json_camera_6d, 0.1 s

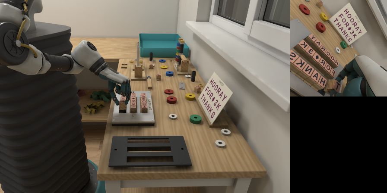R -87 19 834, 11 97 22, 99 -10 -2, 8, tips 15 30 124, 16 61 125, 7 45 63, -10 43 56, -22 42 51. Base. Camera 473, 2 -89 -46
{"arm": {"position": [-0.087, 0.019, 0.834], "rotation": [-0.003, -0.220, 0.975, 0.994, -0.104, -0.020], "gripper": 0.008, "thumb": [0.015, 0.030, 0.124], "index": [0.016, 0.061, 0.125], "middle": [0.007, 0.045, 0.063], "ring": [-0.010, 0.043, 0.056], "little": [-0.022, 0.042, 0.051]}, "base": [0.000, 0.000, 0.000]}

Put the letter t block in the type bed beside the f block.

{"arm": {"position": [-0.088, 0.026, 0.842], "rotation": [0.000, -0.220, 0.975, 0.994, -0.103, -0.024], "gripper": 0.000, "thumb": [0.016, 0.043, 0.120], "index": [0.017, 0.049, 0.121], "middle": [0.007, 0.045, 0.063], "ring": [-0.010, 0.043, 0.056], "little": [-0.022, 0.042, 0.051]}, "base": [0.000, 0.000, 0.000]}
